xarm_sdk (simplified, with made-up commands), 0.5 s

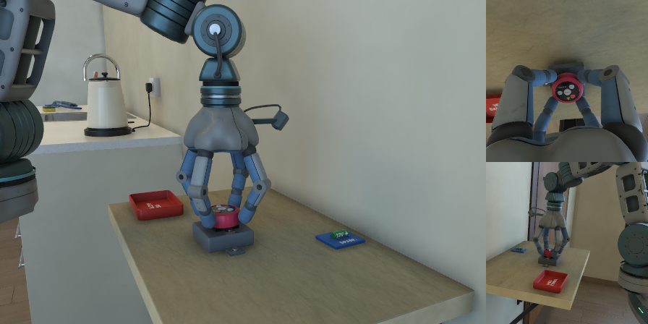R 466 -167 52, 0 0 -100, -90 -43 0, 57, tips 0 -38 157, 38 0 157, 0 38 157, -38 0 157. Base. Camera 127 -651 250, 60 77 -21, 79 -62 0
arm.set_servo_cartesian([465.9, -166.7, 52.2, -180.0, 0.0, -64.4])
arm.set_gripper_position(303)
arm.move_thumb(0.0, -37.8, 157.5)
arm.move_index(38.3, 0.0, 157.4)
arm.move_middle(0.0, 38.4, 157.4)
arm.move_ring(-38.4, 0.0, 157.3)
base.move(0.0, 0.0, 0.0)

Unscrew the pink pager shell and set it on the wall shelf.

arm.set_servo_cartesian([465.9, -166.5, 52.4, -180.1, 0.2, -41.7])
arm.set_gripper_position(200)
arm.move_thumb(0.0, -20.9, 151.3)
arm.move_index(13.4, 0.0, 147.8)
arm.move_middle(0.0, 13.6, 147.8)
arm.move_ring(-13.6, 0.0, 147.7)
